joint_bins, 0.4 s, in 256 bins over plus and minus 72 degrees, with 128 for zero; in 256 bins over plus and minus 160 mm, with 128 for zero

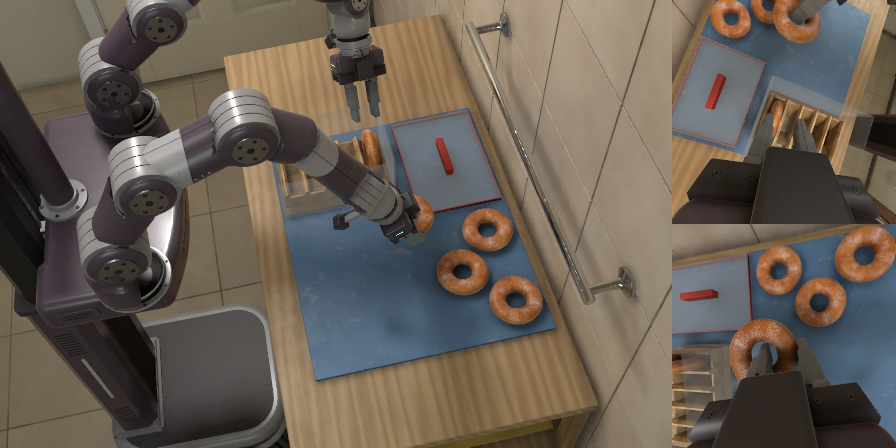R joints -6 32 29 89 62 8 -61, 557 -109 120, 42 16 -89, 14 -98 -11, 38. L joints 6 46 -5 96 -142 -52 70, 517 132 192, 1 -48 -88, -98 -19 9, 30. Torso joints 735. Base. Camera 365 -935 1392, 3 56 -83, 98 -17 -8

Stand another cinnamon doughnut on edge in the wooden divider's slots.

133 104 158 121 170 143 104 97 124 121 130 138 150 129 155 81 128 128 128 128
